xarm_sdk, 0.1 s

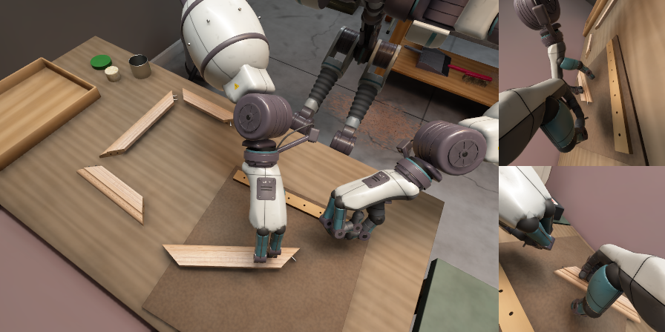R 872 87 46, 10 5 -99, 85 51 11, 52, tips 22 21 153, 30 93 154, 6 96 155. L 805 228 70, 50 18 -85, -55 82 -15, 0, tips 24 -49 133, 28 -66 135, 9 -55 79. Base. Camera 1097 162 640, -49 -28 -83, -53 85 3
right.set_servo_cartesian([871.8, 86.7, 45.7, 173.5, 0.3, 121.0])
right.set_gripper_position(375)
right.move_thumb(21.6, 21.4, 153.4)
right.move_index(29.6, 92.9, 154.4)
right.move_middle(5.5, 95.7, 154.6)
left.set_servo_cartesian([804.6, 227.8, 70.2, -169.8, 30.5, -140.9])
left.set_gripper_position(0)
left.move_thumb(24.2, -48.8, 133.1)
left.move_index(27.7, -65.8, 135.5)
left.move_middle(9.0, -55.4, 79.4)
base.move(0.0, 0.0, 0.0)

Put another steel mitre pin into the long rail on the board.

right.set_servo_cartesian([872.5, 83.2, 12.0, 178.0, 0.5, 120.6])
right.set_gripper_position(400)
right.move_thumb(21.7, 20.8, 153.4)
right.move_index(29.6, 99.9, 155.4)
right.move_middle(5.5, 95.7, 157.6)
left.set_servo_cartesian([837.3, 220.0, 67.1, -171.9, 17.2, -130.1])
left.move_thumb(25.1, -57.7, 129.0)
left.move_index(29.7, -56.8, 130.4)
left.move_middle(8.9, -55.4, 79.3)
base.move(0.0, -0.1, 0.0)
